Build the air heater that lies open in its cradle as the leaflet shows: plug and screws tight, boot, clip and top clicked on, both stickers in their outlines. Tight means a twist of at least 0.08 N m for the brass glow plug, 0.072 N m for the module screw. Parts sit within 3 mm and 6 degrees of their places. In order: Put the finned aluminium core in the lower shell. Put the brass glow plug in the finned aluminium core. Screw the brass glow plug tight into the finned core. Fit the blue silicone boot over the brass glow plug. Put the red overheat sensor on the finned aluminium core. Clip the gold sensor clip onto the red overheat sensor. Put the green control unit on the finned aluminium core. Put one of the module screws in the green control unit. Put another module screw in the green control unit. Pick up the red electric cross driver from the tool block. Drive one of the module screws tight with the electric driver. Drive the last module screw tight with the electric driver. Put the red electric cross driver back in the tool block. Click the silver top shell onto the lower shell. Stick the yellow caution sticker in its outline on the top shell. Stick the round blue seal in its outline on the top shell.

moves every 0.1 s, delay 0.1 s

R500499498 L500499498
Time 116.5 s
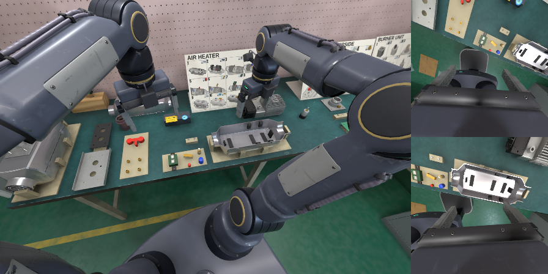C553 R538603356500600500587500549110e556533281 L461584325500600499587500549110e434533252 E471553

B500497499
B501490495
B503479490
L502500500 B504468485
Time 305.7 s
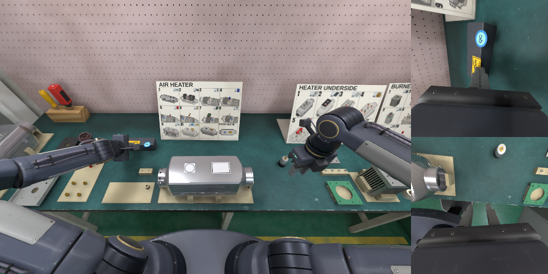C548 R573624317500600500598500518030e609558247 L406656371501574567500567426000e380567273 E500549

L499478505493499501500
L499475505494500501500
R501500498 L499484498487500501500e502500504
L499487499480500500500e502506515
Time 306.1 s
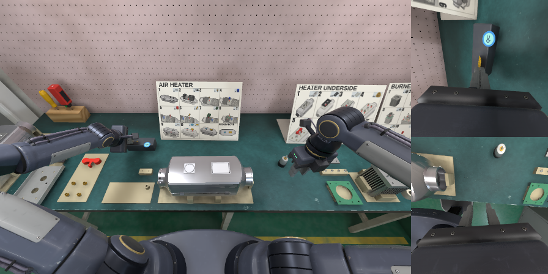C548 R573624316500600500598500518030e609558247 L406649373500583555500555417000e386560276 E500549

L504481495476500499500e504505518
L510474485475500499500e507500515
L516468474476500500500e512494510
L522463467478501500500e515489506
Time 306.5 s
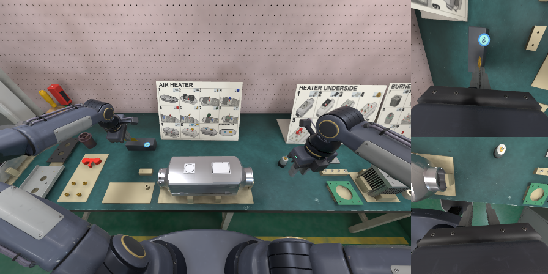C548 R573624316500600500598500518030e609558247 L408641369500597525500525403000e388561281 E500549

L530465466482500500500e515487504
L539472470487500501500
L547480475492500501500
L552487479496500500500
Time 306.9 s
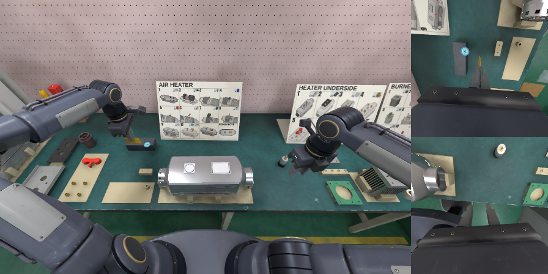C548 R573624317500600500598500518030e609558247 L421628357500600503500503400000e394556283 E500549

L555490481
L554492483499499500500
L555492483e514497512
L554492483
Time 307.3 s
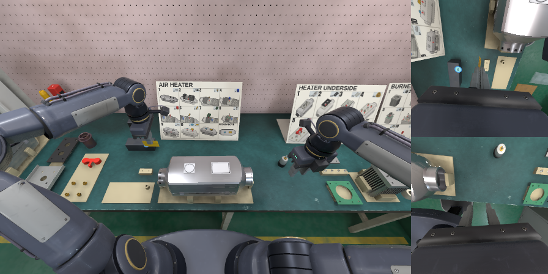C548 R573624317500600500598500518030e609558247 L444624350500600500500500400000e400552285 E500549

L554492483
L554492483
L554492484
L555491484500499499500
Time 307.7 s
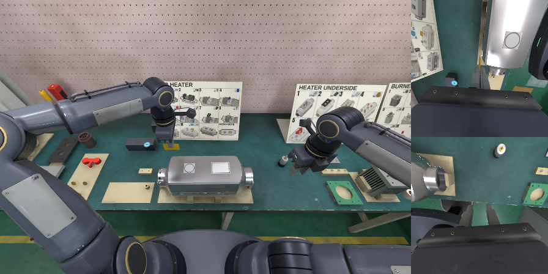C548 R573624317500600500598500518030e609558247 L466621343499600500500500400000e407551291 E500549

L555492484e526502522
L556494483e529504524
L554497483e532504523
L555499483e537504521
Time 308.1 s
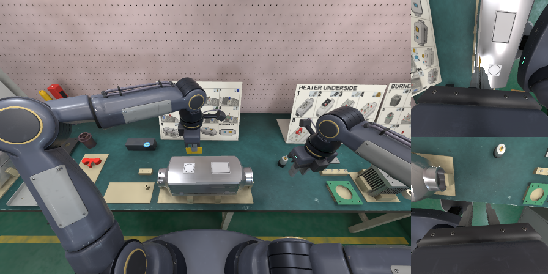C548 R573624317500600500598500518030e609558247 L489619337500600500501500400000e418551299 E500549

L549502484e536505518
L541504487e532505515
L528503490e523504510
L512501495
